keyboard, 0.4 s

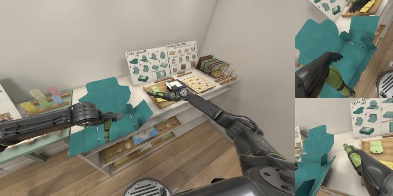R 31 493 464, -73 59 -35, -42 1 91, 30, tips 56 104 75, 27 144 97, 5 153 102, -17 145 97, -40 123 85. L -188 471 261, 1 98 -20, 1 -20 -98, 96, tips 15 17 121, 21 -110 122, 4 -110 123, -12 -111 120, -28 -107 101. Base. Camera 1403, 0 69 73, 100 0 0

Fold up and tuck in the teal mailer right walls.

L> d16 f23 w4 k1 q15
